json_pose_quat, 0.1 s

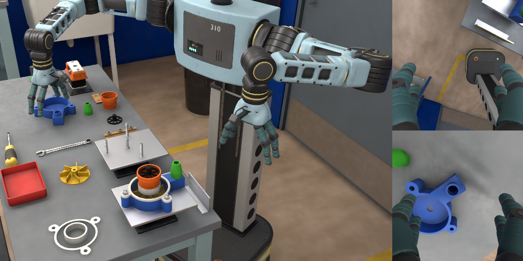R 451 -395 927, 0 0 -100, 97 24 0, 112, tips 19 -66 131, 19 66 131, -19 66 131, -19 -66 131. L 372 333 1045, 0 0 -100, 0 -100 0, 112, tips 19 66 131, 19 -66 131, -19 -66 131, -19 66 131. Base. Camera 1185 794 1682, -67 -51 -54, -63 78 3
{"right": {"position": [0.451, -0.395, 0.927], "rotation": [0.001, 0.616, 0.788, 0.000], "gripper": 0.112, "thumb": [0.019, -0.066, 0.131], "index": [0.019, 0.066, 0.131], "middle": [-0.019, 0.066, 0.131], "ring": [-0.019, -0.066, 0.131]}, "left": {"position": [0.372, 0.333, 1.045], "rotation": [0.001, 1.000, 0.001, -0.002], "gripper": 0.112, "thumb": [0.019, 0.066, 0.131], "index": [0.019, -0.066, 0.131], "middle": [-0.019, -0.066, 0.131], "ring": [-0.019, 0.066, 0.131]}, "base": [0.000, 0.000, 0.000]}

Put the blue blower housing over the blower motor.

{"right": {"position": [0.422, -0.420, 0.926], "rotation": [0.000, 0.616, 0.788, 0.000]}, "left": {"position": [0.372, 0.333, 1.046], "rotation": [0.000, 1.000, 0.001, -0.001]}}
